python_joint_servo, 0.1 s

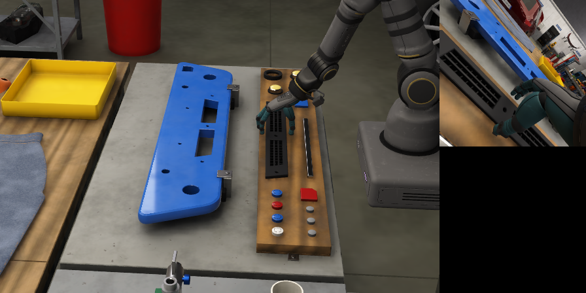R joints 7 17 -27 141 113 28 -137, 383 -128 25, 1 0 -100, 100 0 1, 64, tips 13 1 105, 18 77 105, 3 78 105. Torso joints 526. Base. Camera 453 1587 969, 4 -86 -50, -100 -6 2
arm.servo_j([0.118, 0.304, -0.464, 2.462, 1.973, 0.482, -2.397])
arm.gripper.move(0.064)
arm.move_thumb(0.013, 0.001, 0.105)
arm.move_index(0.018, 0.077, 0.105)
arm.move_middle(0.003, 0.078, 0.105)
torso.move(0.526)
base.move(0.000, 0.000, 0.000)

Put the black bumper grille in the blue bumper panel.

arm.servo_j([0.112, 0.378, -0.466, 2.457, 2.078, 0.530, -2.489])
arm.move_index(0.018, 0.078, 0.105)
